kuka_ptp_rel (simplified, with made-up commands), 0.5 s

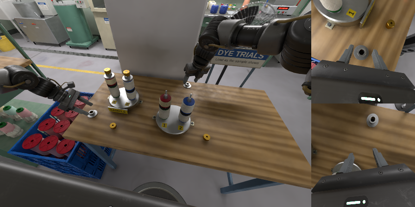R joints 110 4 -120 66 -58 20 -47, 684 -78 148, 24 11 -96, 41 -91 0, 56. L joints 106 78 -124 97 -48 32 -140, 456 455 54, 16 -60 -79, -97 -25 0, 56. Torso joints 666. Base. Head 11 49. Camera 127 15 559, 65 12 -75, 19 -98 0

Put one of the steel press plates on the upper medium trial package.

R: PTP_REL {A1 -8.29, A2 -5.14, A3 -1.90, A4 -15.98, A5 5.76, A6 -10.40, A7 7.55}
L: PTP_REL {A1 -0.04, A2 -0.02, A3 -0.02, A4 -0.08, A5 0.03, A6 0.05, A7 -0.04}
